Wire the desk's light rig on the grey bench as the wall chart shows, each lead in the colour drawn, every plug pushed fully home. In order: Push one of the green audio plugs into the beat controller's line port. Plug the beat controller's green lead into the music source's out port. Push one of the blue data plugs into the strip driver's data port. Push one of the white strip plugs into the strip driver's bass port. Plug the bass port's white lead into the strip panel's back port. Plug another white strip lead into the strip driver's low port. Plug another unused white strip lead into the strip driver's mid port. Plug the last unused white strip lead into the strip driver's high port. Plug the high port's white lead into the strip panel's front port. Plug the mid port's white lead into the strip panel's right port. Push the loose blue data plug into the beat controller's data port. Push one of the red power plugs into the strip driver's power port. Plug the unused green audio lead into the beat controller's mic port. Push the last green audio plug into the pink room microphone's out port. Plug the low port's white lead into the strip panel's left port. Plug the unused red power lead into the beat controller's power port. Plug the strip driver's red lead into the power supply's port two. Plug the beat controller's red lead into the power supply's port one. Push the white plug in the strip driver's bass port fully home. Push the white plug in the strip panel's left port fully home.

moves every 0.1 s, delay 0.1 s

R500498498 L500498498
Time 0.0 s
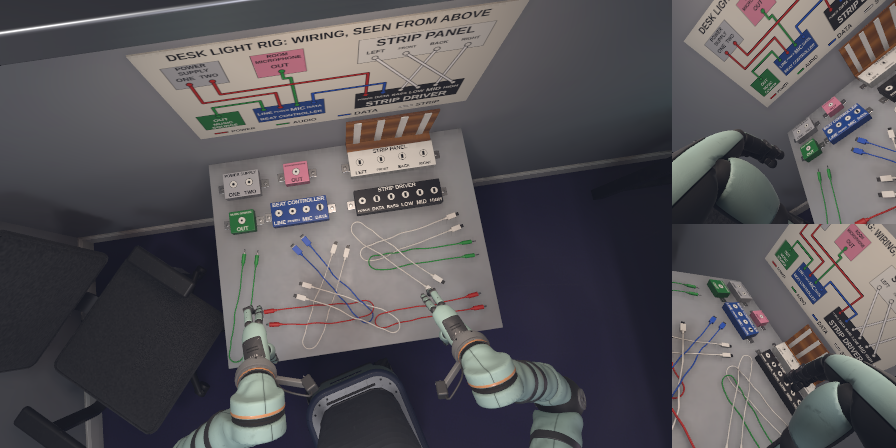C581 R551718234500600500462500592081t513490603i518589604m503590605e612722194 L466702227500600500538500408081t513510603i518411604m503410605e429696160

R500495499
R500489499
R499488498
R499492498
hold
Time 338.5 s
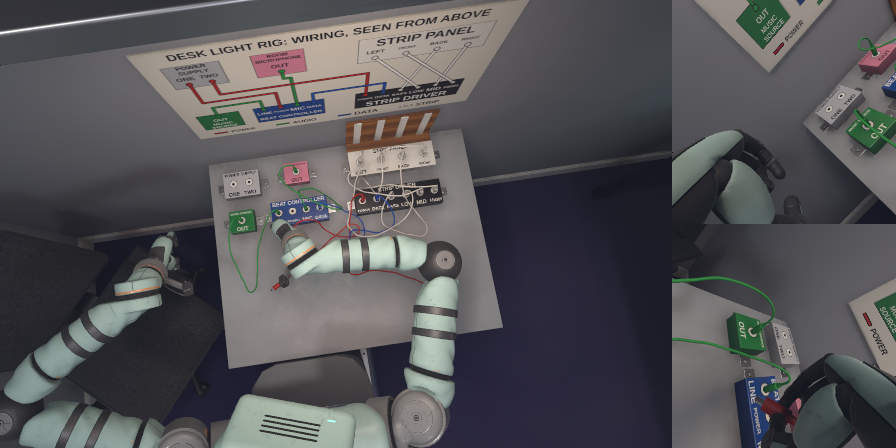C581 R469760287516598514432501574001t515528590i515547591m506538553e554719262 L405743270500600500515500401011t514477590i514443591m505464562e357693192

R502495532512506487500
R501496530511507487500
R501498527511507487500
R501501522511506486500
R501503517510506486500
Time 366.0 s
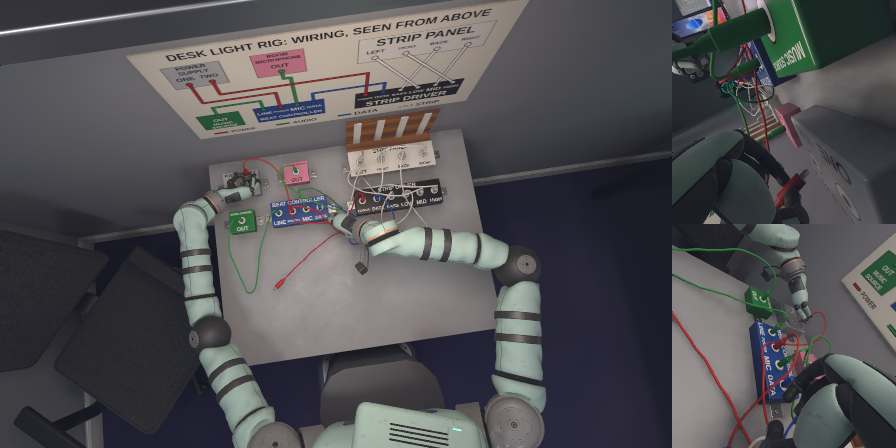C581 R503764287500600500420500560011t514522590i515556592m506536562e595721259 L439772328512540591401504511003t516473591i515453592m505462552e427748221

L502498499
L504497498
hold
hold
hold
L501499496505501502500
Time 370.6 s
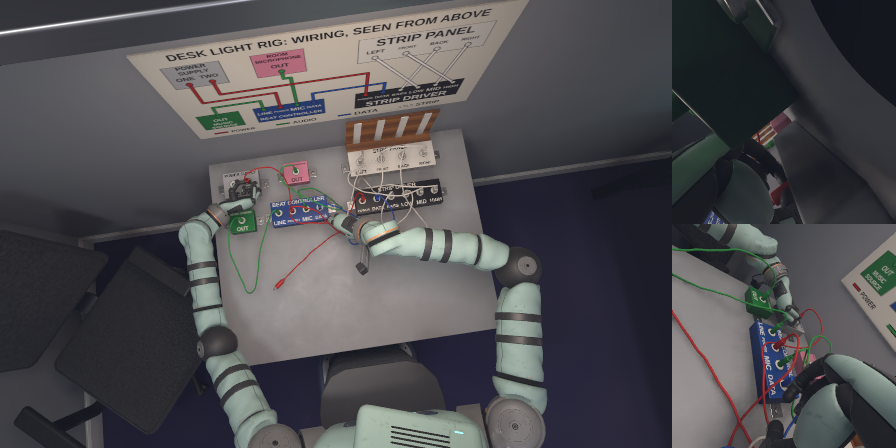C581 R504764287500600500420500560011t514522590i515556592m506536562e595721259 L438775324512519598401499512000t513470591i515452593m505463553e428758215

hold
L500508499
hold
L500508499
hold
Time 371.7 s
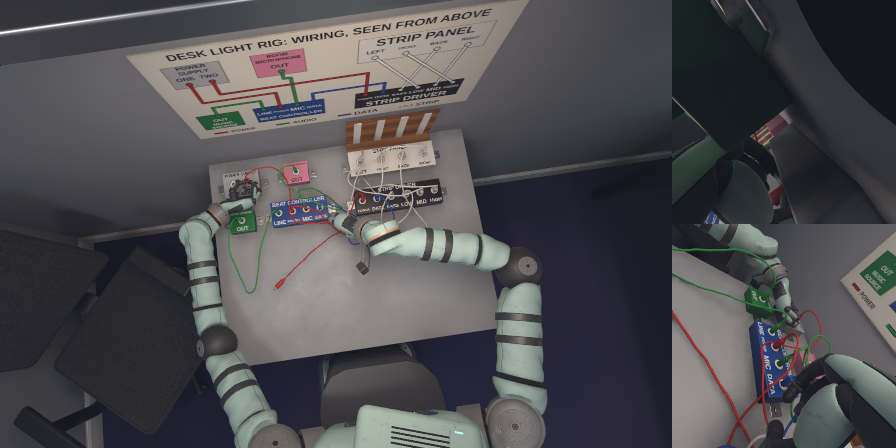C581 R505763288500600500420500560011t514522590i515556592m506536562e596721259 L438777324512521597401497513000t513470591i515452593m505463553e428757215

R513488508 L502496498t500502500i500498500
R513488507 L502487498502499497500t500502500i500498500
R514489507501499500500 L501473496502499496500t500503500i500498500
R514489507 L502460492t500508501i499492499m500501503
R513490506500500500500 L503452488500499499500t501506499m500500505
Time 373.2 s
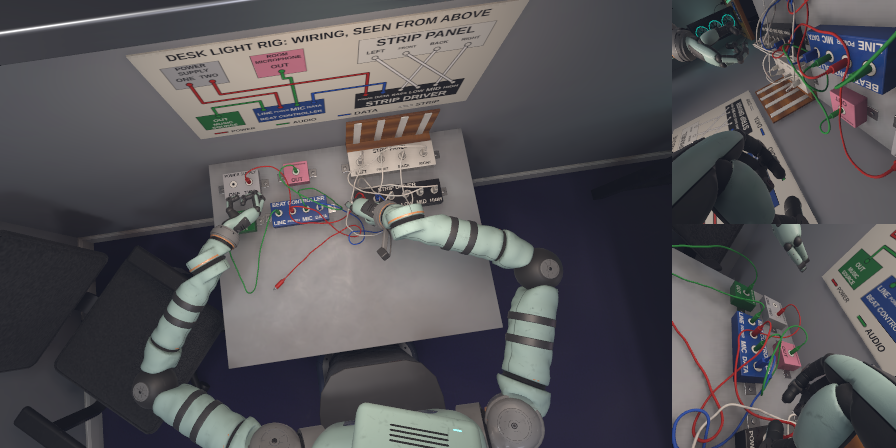C581 R515755294500600500419500559011t514522590i515556592m506536562e604716258 L444741305472537589405501469012t514478590i514443592m505463562e402735195

L507493483494483496500
L507494483494483496500
L507495484494483496500
L507497484494483496500
L507499484494483495500
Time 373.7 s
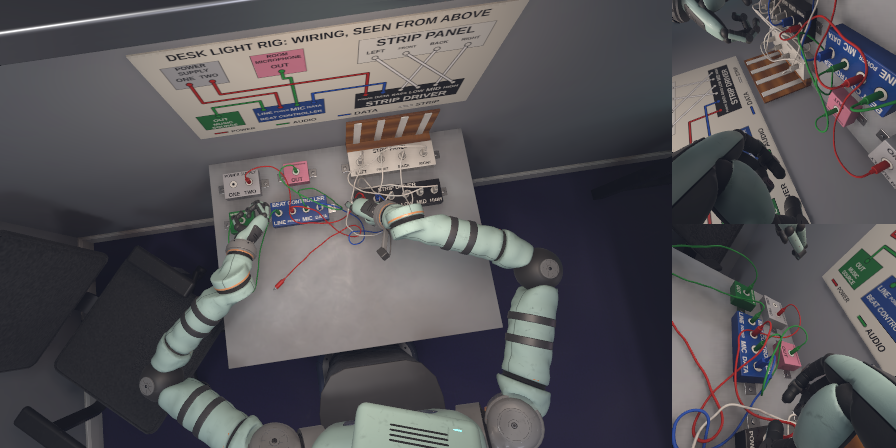C581 R515755294500600500419500559011t514522590i515556592m506536562e604716258 L446738296449549571419502441012t514478590i514443592m505463562e404738199

L507499484494483495500
L507500484494483495500
L507501484495483494500
L507502484496483494500
L507503484496483494500
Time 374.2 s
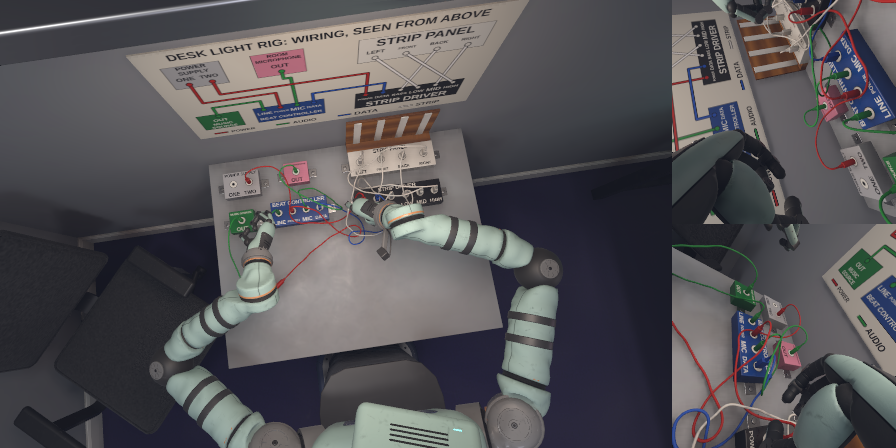C581 R515755295500600500419500559011t514522590i515556592m506536562e604716258 L449739286436561547443502418012t514478590i514443592m505463562e409738207

L506504485495484494500
L506505485496484493500
L506506484497483493500
L506505484497483493500e508495512
L506506485497483493500e503484510
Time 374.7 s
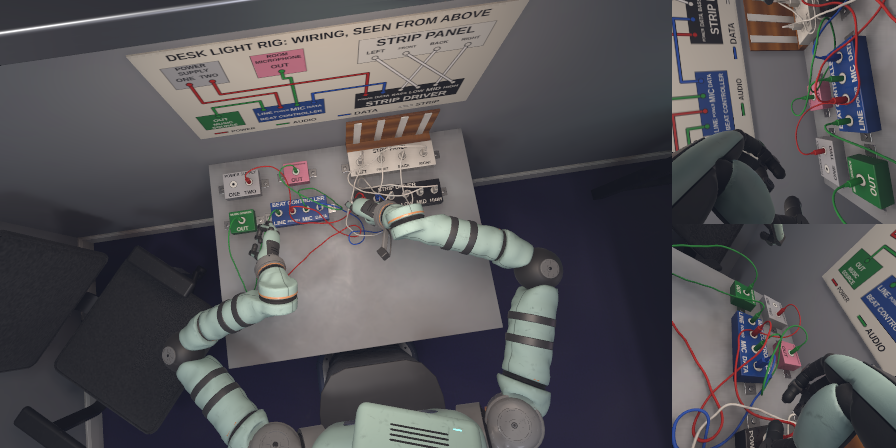C581 R515755295500600500419500559011t514522590i515556592m506536562e604716258 L452742277433571522471502404012t514478590i514443592m505463562e415740214

L505507486498483493500e498472508
L504507485499483493500e496464506
L504508485499483492500e497462505
L504508485500483492500e499464504
L504509485500483492500e502468504
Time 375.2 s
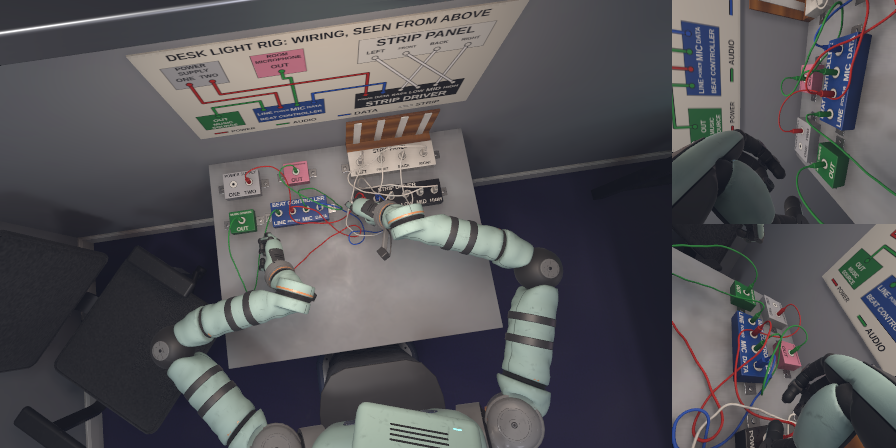C581 R515755295500600500419500559011t514522590i515556592m506536562e604716258 L454748269439580500502501400012t514478590i514443592m505463562e414723217

L504510485501483492500e503472503
L504510485502483492500e505476503
L504511486502484493500e504480503
L504513486502484493500e506484504
L503514487502483493500e506486504
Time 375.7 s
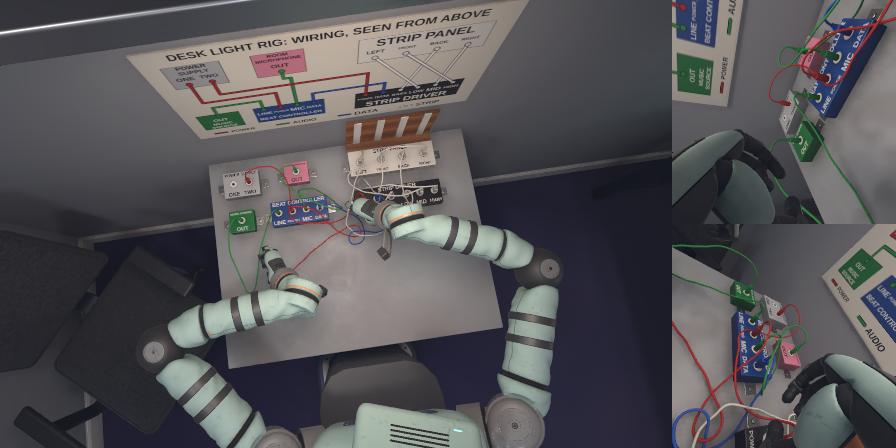C581 R515755295500600500419500559011t514522590i515556592m506536562e604716258 L456755261454587485534502406012t514478590i514443592m505463562e415707219

L503514487503483493500e506489504
L503517487503484493500e506492504
L503518488504484494500e506495505
L503520489505484494500e504502505
L502523490504485494500
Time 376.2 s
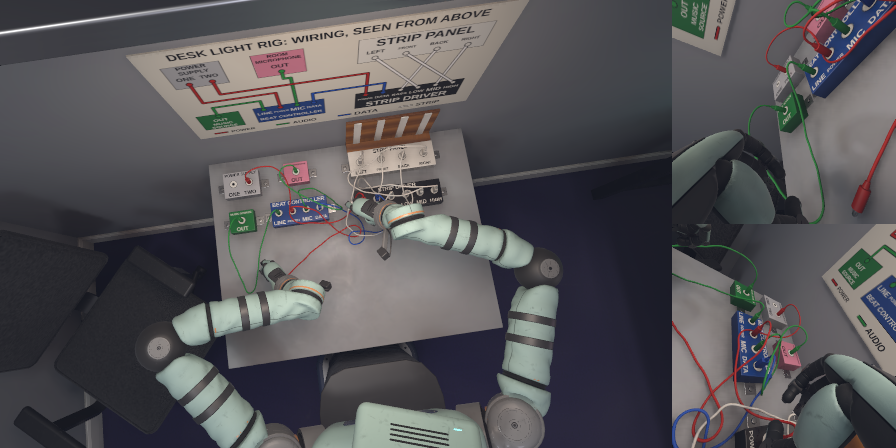C581 R515755295500600500419500559011t514522590i515556592m506536562e604716258 L458765254471593478562501421012t514478590i514443592m505463562e418701220

L501522493502490497500
L501520496
L501511498
hold
hold
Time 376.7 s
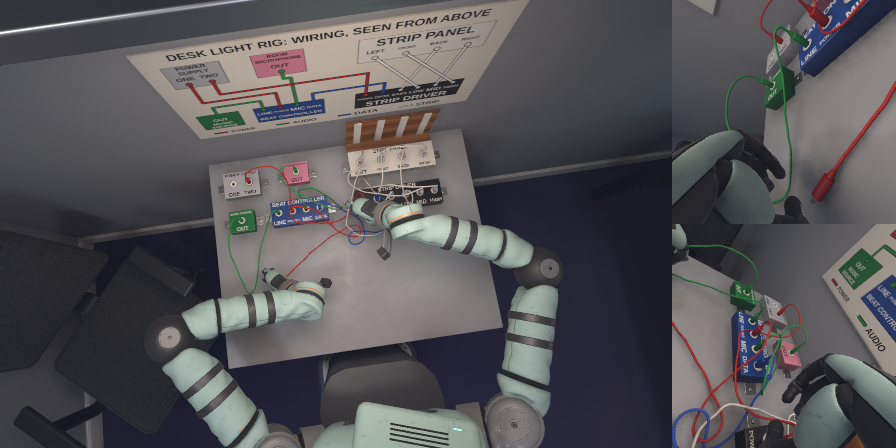C581 R515756295500600500419500559011t514522590i515556592m506536562e604716258 L459776251479595478573501432012t514478590i514443592m505463562e420706223

hold
hold
hold
L500499500
hold
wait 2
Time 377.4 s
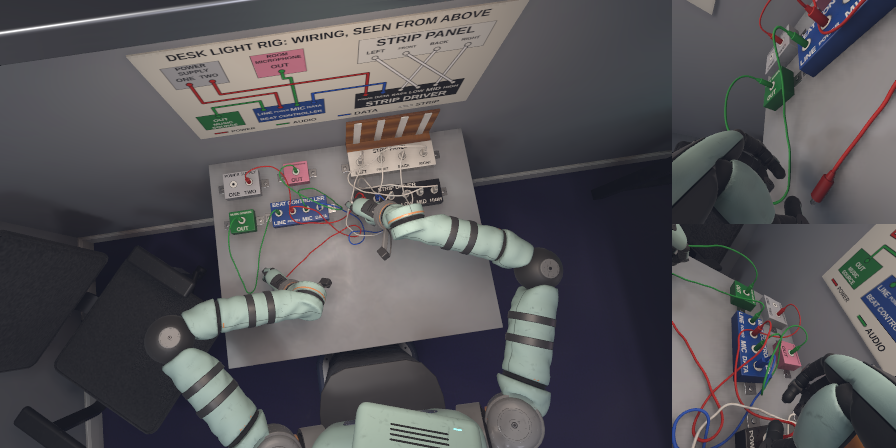C581 R515756295500600500419500559011t514522590i515556592m506536562e604716258 L459776251479595478573500432012t514478590i514443592m505463562e420706223

L502508501495501505500
L504517502490502509500
L505519502490502510500e526505521
L503518501492501508500e524502517
L502512500496501504500e516502510
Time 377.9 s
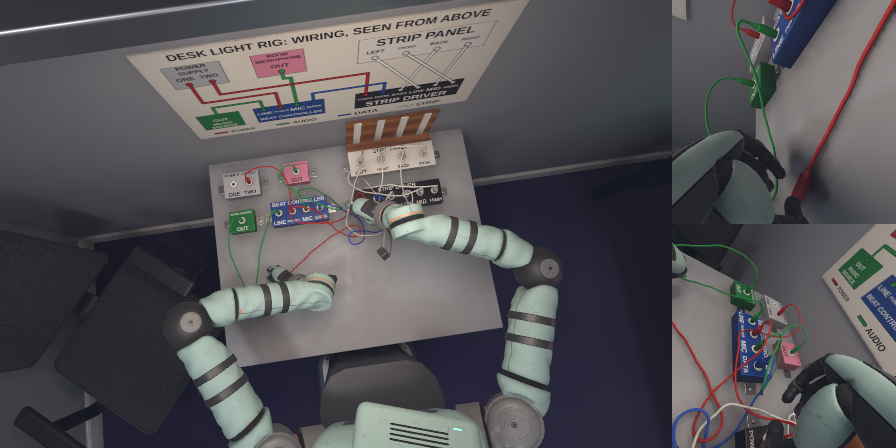C581 R515756295500600500419500559011t514522590i515556592m506536562e604717258 L459784252467588467571500430012t514478590i514443592m505463562e427708229

L501505499e507501504
L500501499500500500500
hold
hold
Lt500498500i500503500
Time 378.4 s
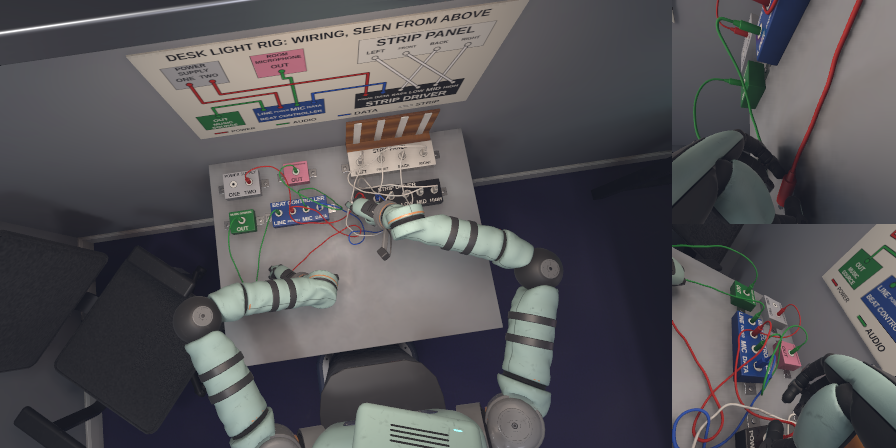C581 R515755295500600500419500559011t514522590i515556592m506536562e604716258 L460786252465587465571500430012t514478590i514443592m505463562e432707232

Lt500495500i500505500
hold
Li501505500
Li501505500
Lt500499500i500505500
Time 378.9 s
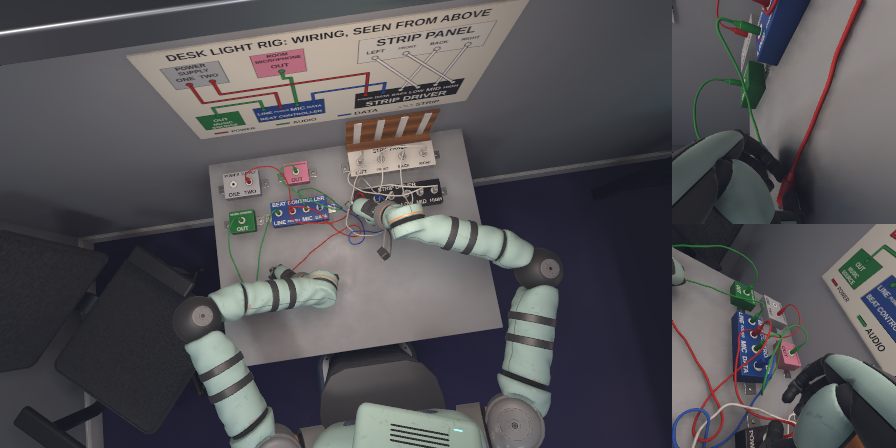C581 R515755295500600500419500559011t514522590i515556592m506536562e604716258 L460786252465587465571500430005t514473590i515449592m505463562e432707232

Lt500498500i500505500
Lt500501500i500502499
Lt501497498i501505497m500500498
Lt501492496i502508495m500500497
Lt501491495
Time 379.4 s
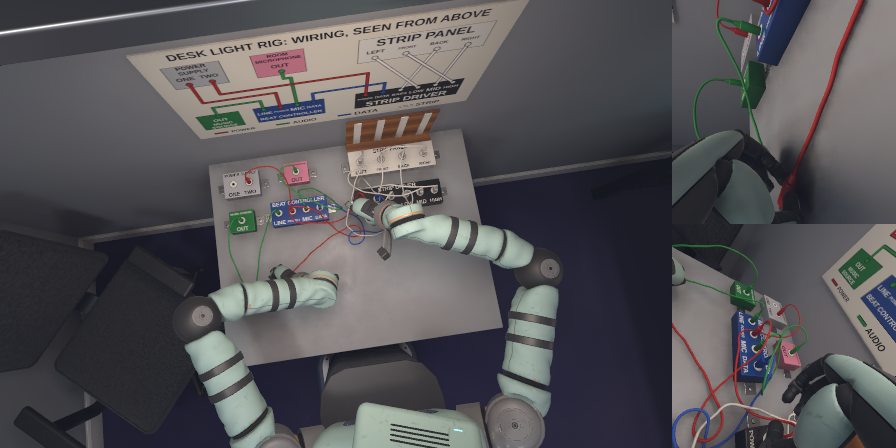C581 R515756295500600500419500559011t514522590i515556592m506536562e604716258 L460786252465587465571500430003t515473590i515452591m505463561e432707232

Lt501489495i502510495m500500497
hold
Lm500500497
hold
hold
